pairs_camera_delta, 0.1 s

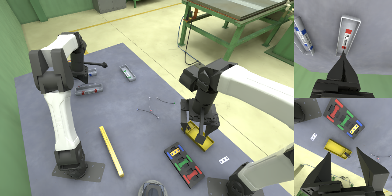R 178 128 555, 1 67 74, -99 -10 11, 75. L -332 -86 830, -30 66 69, 24 75 -62, 0. Camera 642, 0 -65 -76

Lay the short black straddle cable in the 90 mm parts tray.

R: position x=+0 y=+0 z=+0 rotation rx=+0.0 ry=-0.1 rz=+0.0 | L: position x=+0 y=+7 z=+6 rotation rx=-0.4 ry=-0.1 rz=-0.2
